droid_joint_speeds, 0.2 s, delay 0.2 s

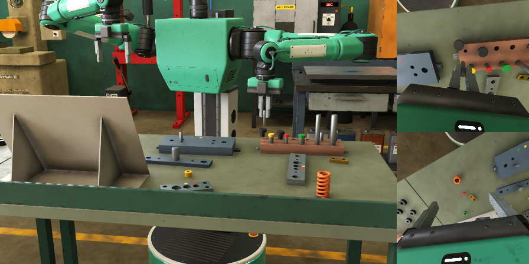R joints 112 38 -88 112 -68 98 -104, 484 -131 307, 0 0 -100, 0 100 0, 110. L joints 97 89 -97 140 90 -90 51, 348 379 124, 0 0 -100, 0 100 0, 10. Torso joints 633. Base. Camera 1781 804 474, -87 -41 -27, -42 91 -2

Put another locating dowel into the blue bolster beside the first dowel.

[0.02, 0.00, 0.01, -0.01, 0.02, 0.01, 0.00, 0.00, 0.19, -0.80, -0.25, -0.10, 0.03, 0.18, 0.68, 1.00, -0.010, 0.000, 0.000, 0.00]
